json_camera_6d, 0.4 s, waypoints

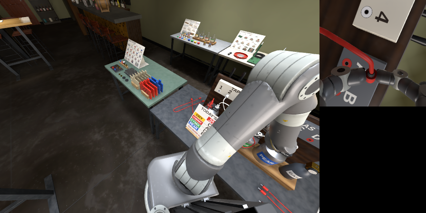R 677 40 668, 55 -40 73, -5 -89 -45, 11, tips 0 -21 158, 30 108 170, 0 13 160, -30 95 176. Base. Camera 1669, 0 -64 -77
{"arm": {"position": [0.677, 0.040, 0.668], "rotation": [-0.836, -0.207, 0.508, -0.054, -0.891, -0.452], "gripper": 0.011, "thumb": [0.000, -0.021, 0.158], "index": [0.030, 0.108, 0.170], "middle": [0.000, 0.013, 0.160], "ring": [-0.030, 0.095, 0.176]}, "base": [0.000, 0.000, 0.000]}

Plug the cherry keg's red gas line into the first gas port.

{"arm": {"position": [0.680, 0.076, 0.690], "rotation": [-0.881, 0.206, 0.426, -0.349, -0.891, -0.291], "gripper": 0.000, "thumb": [0.000, -0.005, 0.150], "index": [0.030, 0.108, 0.170], "middle": [0.000, -0.009, 0.146], "ring": [-0.030, 0.095, 0.176]}, "base": [0.000, 0.000, 0.000]}
